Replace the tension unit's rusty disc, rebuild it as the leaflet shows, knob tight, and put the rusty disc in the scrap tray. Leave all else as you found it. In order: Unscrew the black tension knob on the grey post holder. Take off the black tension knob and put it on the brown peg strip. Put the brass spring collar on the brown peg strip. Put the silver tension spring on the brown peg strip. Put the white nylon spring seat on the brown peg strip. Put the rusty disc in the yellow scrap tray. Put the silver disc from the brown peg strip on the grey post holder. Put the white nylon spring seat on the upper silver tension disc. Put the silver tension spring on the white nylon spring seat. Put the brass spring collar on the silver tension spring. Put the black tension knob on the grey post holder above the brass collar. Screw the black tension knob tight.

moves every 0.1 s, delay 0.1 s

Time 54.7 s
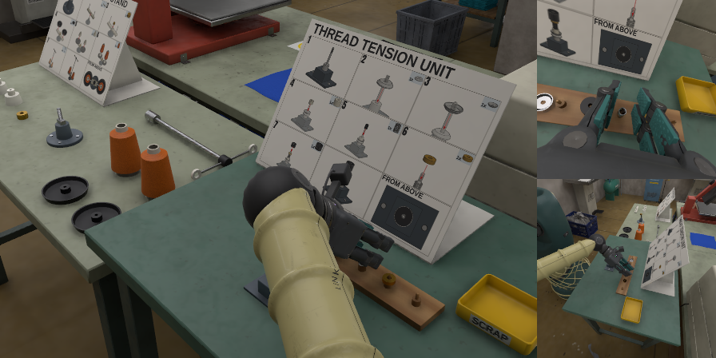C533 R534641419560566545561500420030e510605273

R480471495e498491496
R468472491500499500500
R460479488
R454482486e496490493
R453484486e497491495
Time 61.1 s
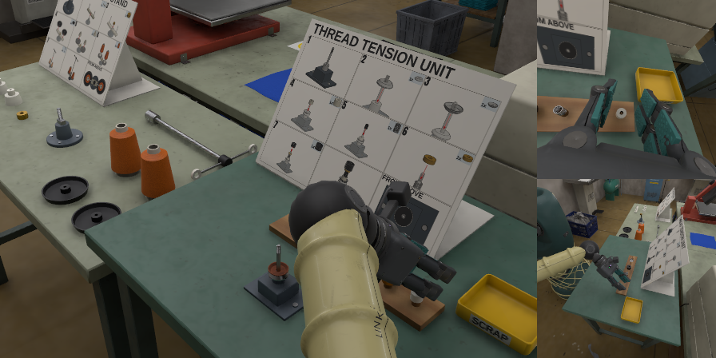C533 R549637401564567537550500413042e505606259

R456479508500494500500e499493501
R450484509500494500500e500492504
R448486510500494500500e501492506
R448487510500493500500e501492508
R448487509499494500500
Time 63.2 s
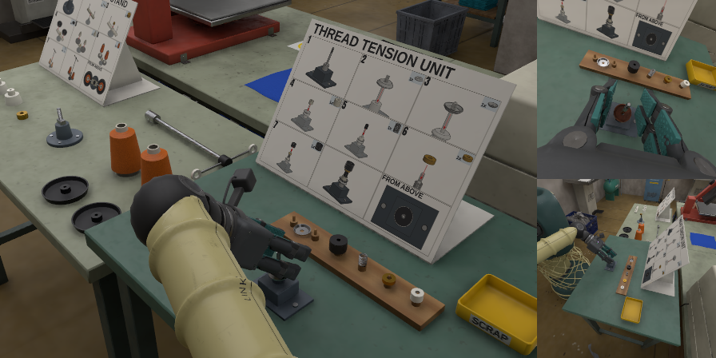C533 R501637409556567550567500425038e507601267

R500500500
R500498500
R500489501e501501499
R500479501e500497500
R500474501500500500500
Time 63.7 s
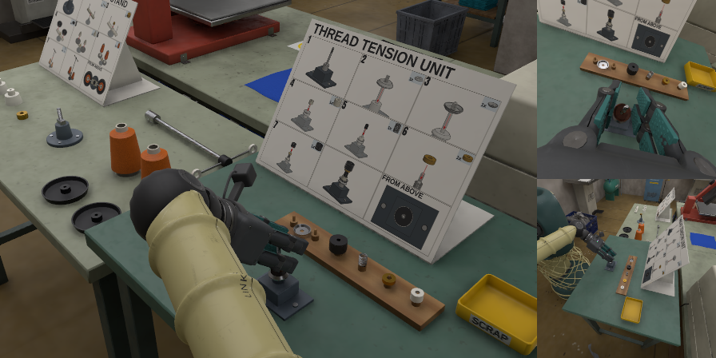C533 R501634409556567550567500425029e507601267

R500471500
R504471499
R512475498500501500500
R527488496500503500500
R541499493500505500500e499510489
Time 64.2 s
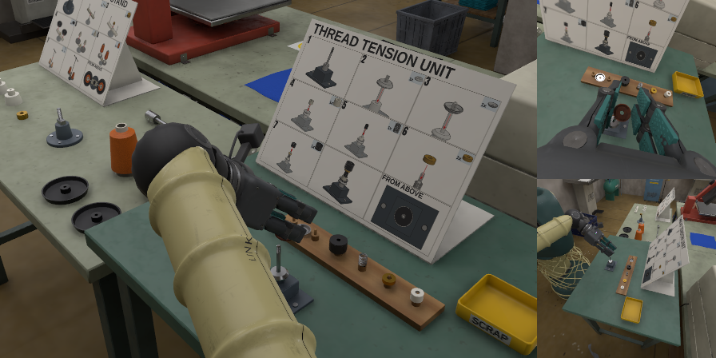C533 R505620409556567549566500425029e506595266

R548507491501505500500
R551509491501505499500
R551508491500506499500
R550509492500506500500e500509495
R551509491500506500500e500509496
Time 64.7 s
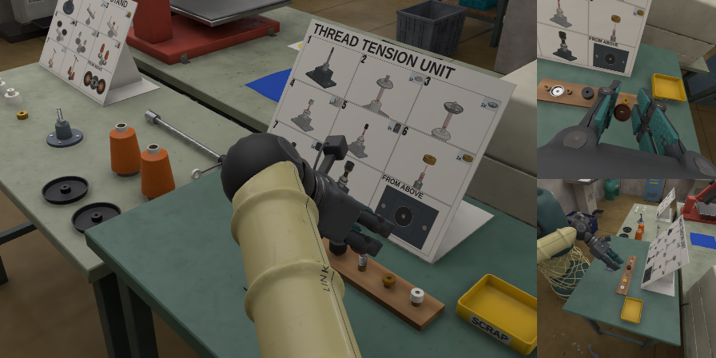C533 R532624404560567543558500418029e505600260

R552509490500506499500e500507497
R550508491500506499500e501506499
R550509492500506499500e502506502
R551509492500506499500e503506505
R550509492500505499500
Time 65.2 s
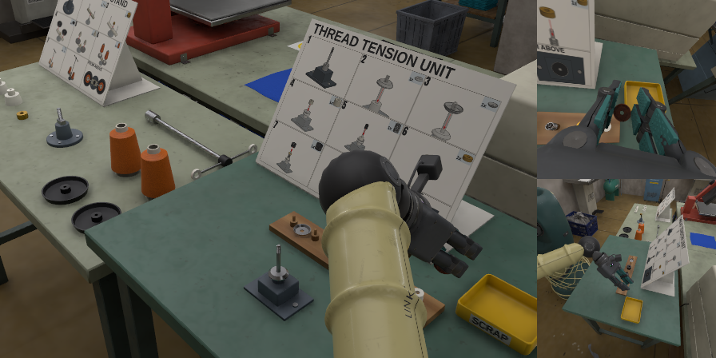C533 R560629399565567536549500413029e505604260

R546510492500505499500
R540513493501505499500
R525516496
R511516498500501500500e502509502
R502509499e501506501
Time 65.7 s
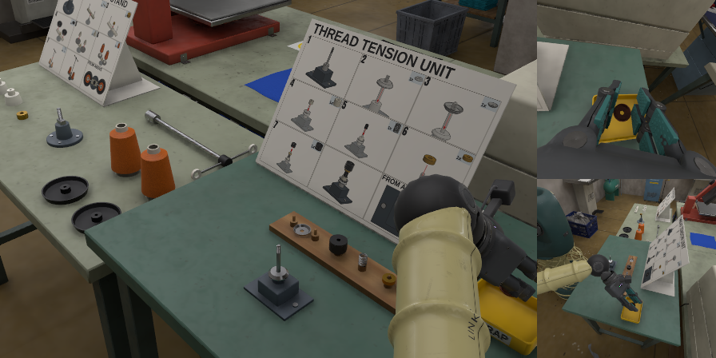C533 R581637396567567532542501409029e506606262

R499503501
hold
hold
hold
R500509500
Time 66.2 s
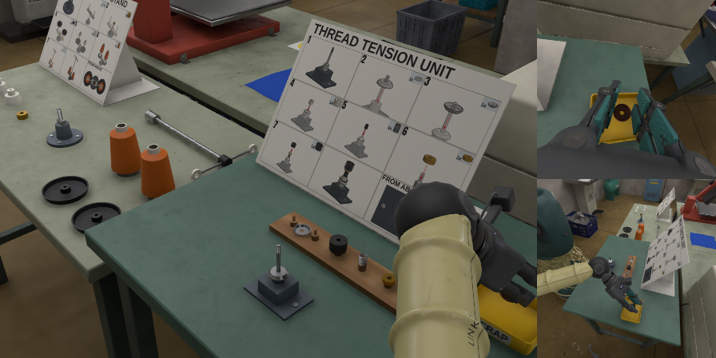C533 R581639396567567532542500409029e507607262

R500518501
R500521502
R499518501
R498510501
hold
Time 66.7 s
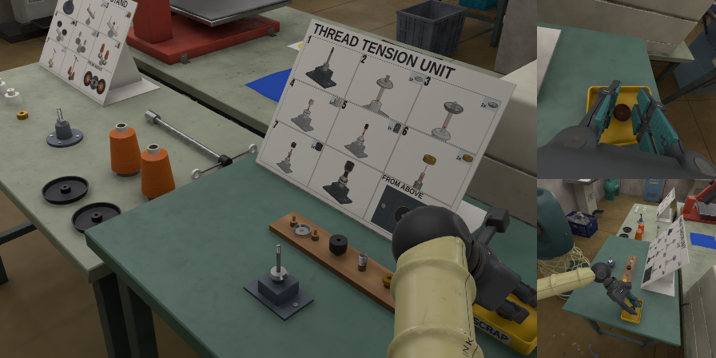C533 R581647396567567532542500409029e507609263

R499499500
hold
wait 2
R500499501500500500514
hold
hold
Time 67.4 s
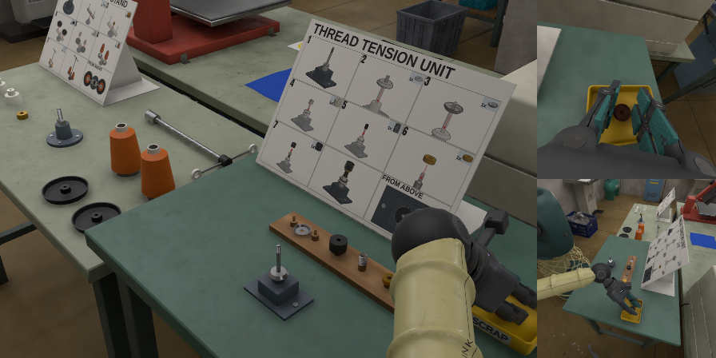C533 R581647396567567532542501409032e507609262

hold
R499494500
R499483500e500498500
R493475504500502500500e501496504
R483475510500506500500
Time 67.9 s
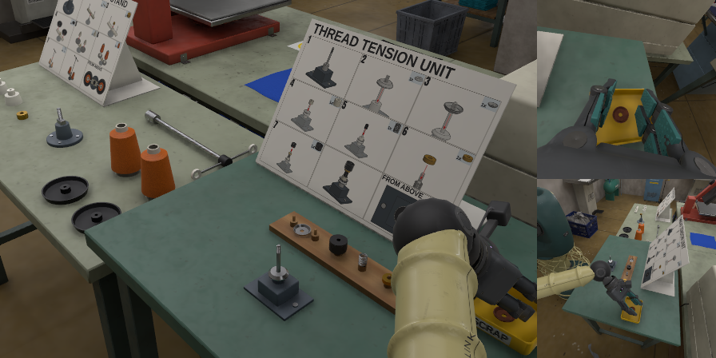C533 R581643396567567532542501409043e507609262

R473480519500510500500
R464489525499513500500
R459497528499515501500e509489540
R457499529500516501500e509491546
R457499529500516501500e507488548
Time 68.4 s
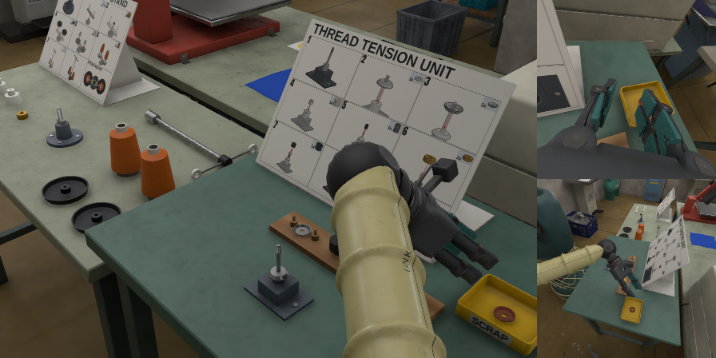C533 R564636407572567517522501402043e510602276

R457499529499516501500e505486551
R457499529499516501500e503487553
R457499529499515501500e501488554
R457499529499515501500e495474555
R456499529499516501500e487457557
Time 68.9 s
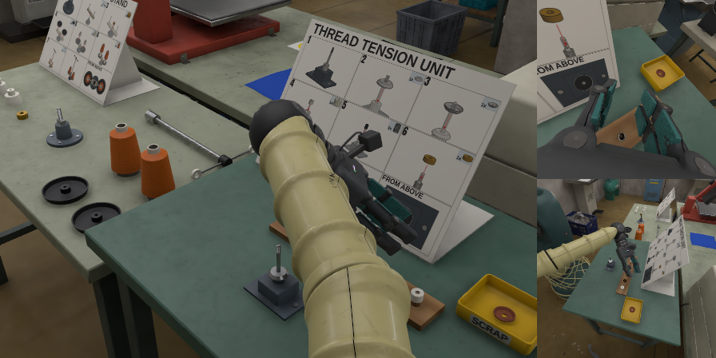C533 R541636422573569496493501400043e512596302

R456498530499516501500e480449558
R457497529500515501500e475451557
R459500526500515501500e472456555
R462503524500514501500e471463552
R472507519500511501500e474471540
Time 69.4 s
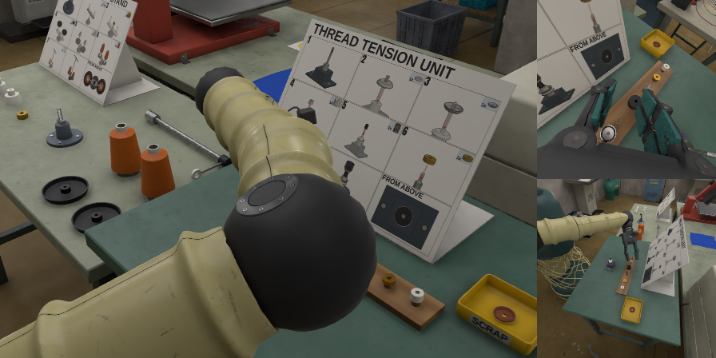C533 R518636437568569475465501406043e501572333

R486513510e482481523
R496512502e491490510
R499506500e497495502
hold
hold
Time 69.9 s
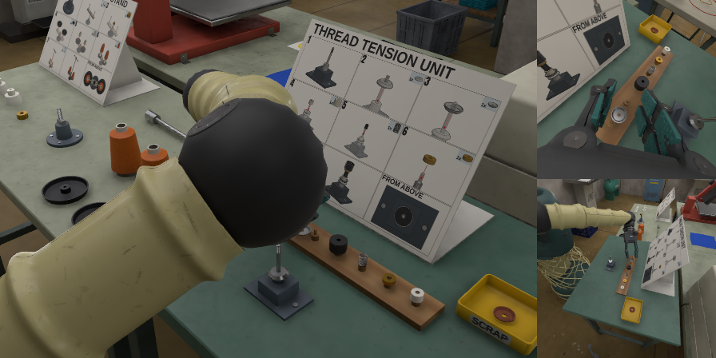C533 R512640441566569470458500409043e493562345

hold
hold
R498506502498500496500e491493512
R498513503496500492500e482486522
R498514503497500493500e487492519
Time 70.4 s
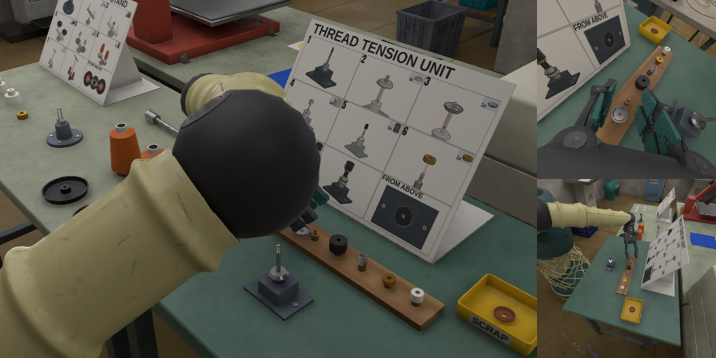C533 R512642442568566469459500409043e491561347

R499511501
R500507499
hold
hold
hold
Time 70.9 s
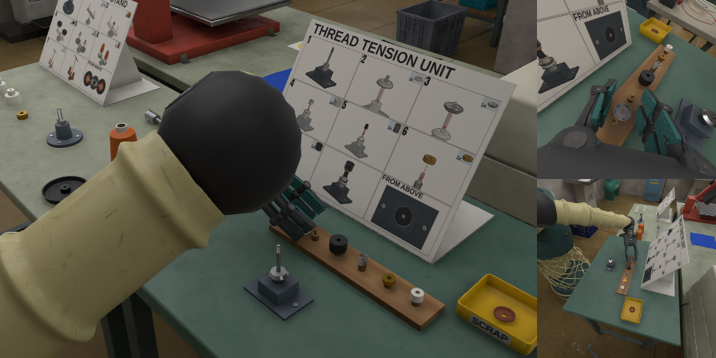C533 R512646442571563468459500409043e488560352

hold
hold
R500500500500500500481
hold
hold
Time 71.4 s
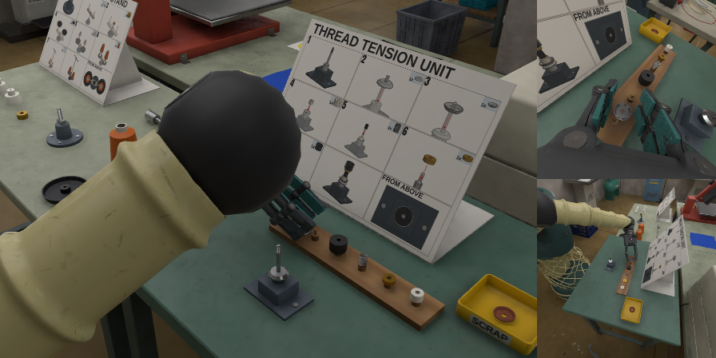C533 R512646442571563468459500409031e488560352

hold
R499497500
R499488500
R499478499e489481496
R498472496500497500500e484471491
R497471491500494500500
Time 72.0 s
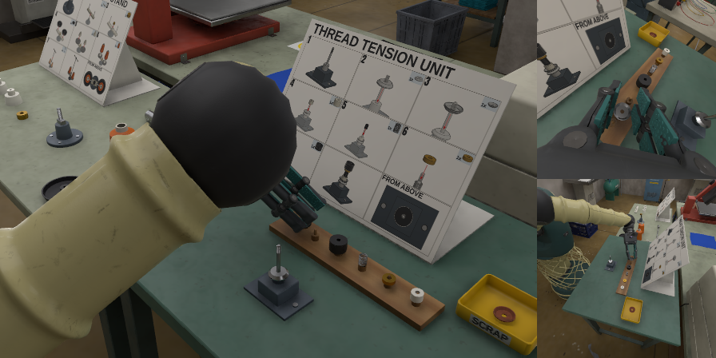C533 R512642442571563468459501409028e486556351

R495475484500488500500
R494481478500482500500
R492484475500479500500e506487446
R491485475500479501500e507492443
R492486475499480501500e506494442
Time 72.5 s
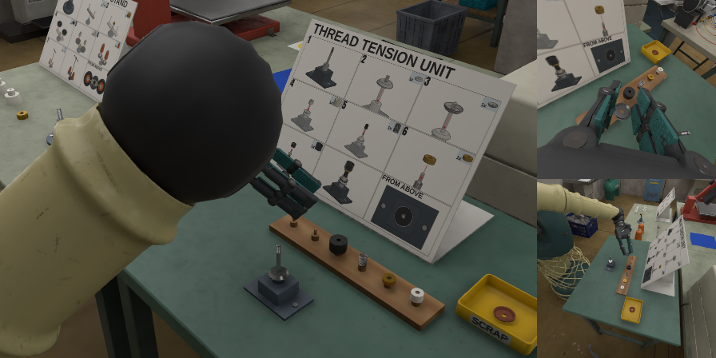C533 R509629433577563488484501401028e484544331

R492485474499480500500e505497441
R492484474500479500500e505502437
R492486475500479500500e505507436
R493492478500481500500
R494499482500484500500
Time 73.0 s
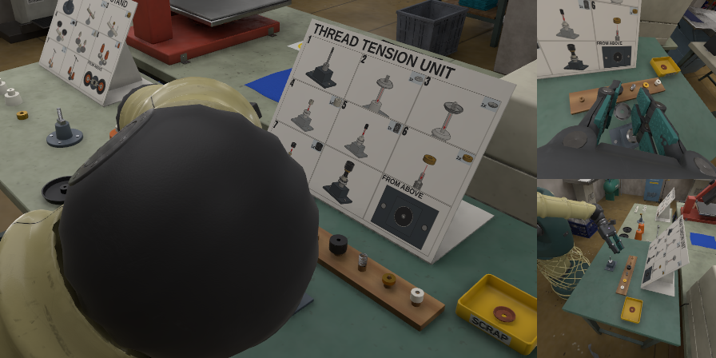C533 R504621419576563518523500403028e487543298

R496507490500491500500
R499512496
R500509500
hold
hold
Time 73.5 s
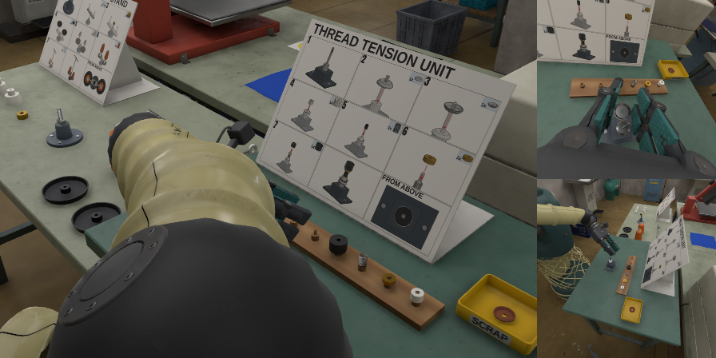C533 R503624414572563529538500407028e489548286

hold
hold
R497500494e502504493
R495501488
R496501487
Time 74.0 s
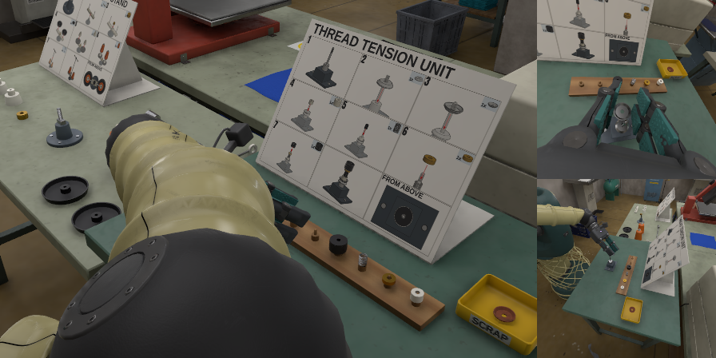C533 R502624412572563529537500407028e489548285

R497501490
R498502495
R499504498
R499505500
R499505501
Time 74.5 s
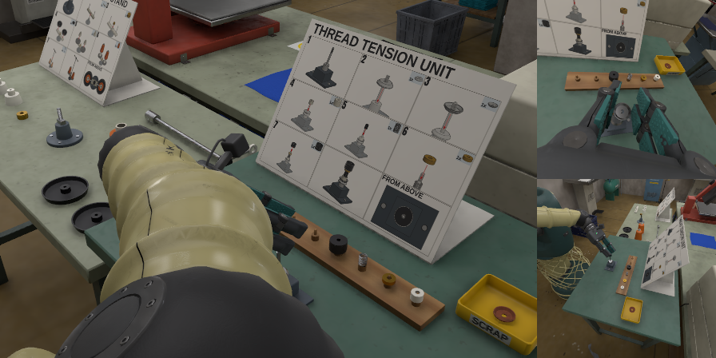C533 R501625408572563529537500407028e489549281

R499508500
R500512500
R500513500e506507504
R500514500
R501518500
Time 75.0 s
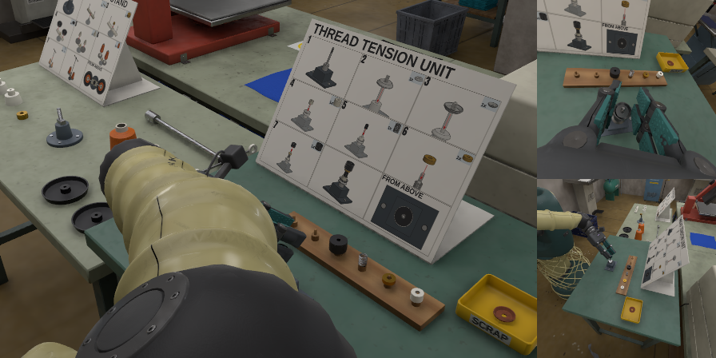C533 R500630408572563529537500407028e490551283

R500516500
R500512500
R500508500
R500504499
hold
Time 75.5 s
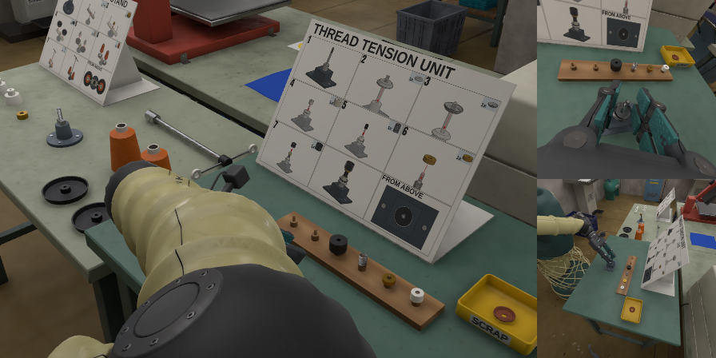C533 R501637408572563529537500407028e492553286

R500500500
hold
hold
R500499500500500500514
R500500500500500500511
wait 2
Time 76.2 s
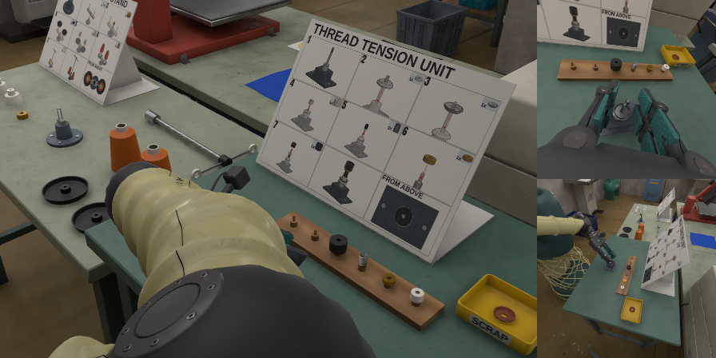C533 R501637408572563529537500407039e492553286

R499493500
R499483500e496496493
R501472500e494494488
R504465499e491492485
R515472498500499500500
